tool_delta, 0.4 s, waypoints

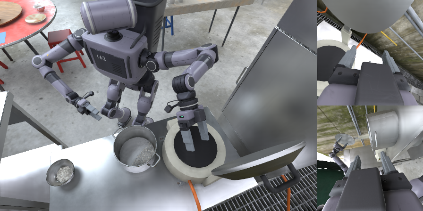R -331 799 487, 84 8 -54, -7 100 4, 61. L 155 519 215, 28 63 -72, -74 -34 -58, 79. Camera 974, 3 82 58, 100 -3 0

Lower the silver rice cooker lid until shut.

R500500500 L621546487529538475500
